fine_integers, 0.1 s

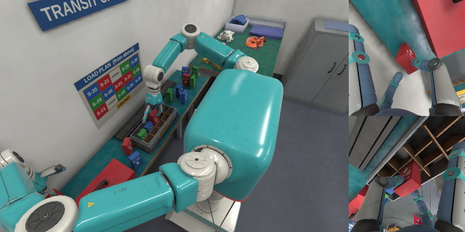R 388 -16 120, 2 17 -99, -100 0 -2, 19, tips 0 -16 123, 91 0 113, 0 16 124, -87 0 116. L 521 495 105, 1 -1 -100, -97 -23 -1, 27, tips 0 20 123, 94 0 111, 0 -20 123, -93 0 112. Base. Camera -2 472 744, 33 -60 -73, -88 -47 -2
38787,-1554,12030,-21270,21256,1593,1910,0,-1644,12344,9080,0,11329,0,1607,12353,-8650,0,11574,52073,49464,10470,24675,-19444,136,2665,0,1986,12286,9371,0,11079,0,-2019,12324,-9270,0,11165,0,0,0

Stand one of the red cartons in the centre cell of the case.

38749,-1592,9290,-21260,21255,1598,461,0,-1182,12177,9066,0,11360,0,928,12061,-8658,0,11566,52075,49459,10473,24676,-19443,132,2680,0,1981,12289,9677,0,10777,0,-2007,12328,-9615,0,10831,-1,1,-4
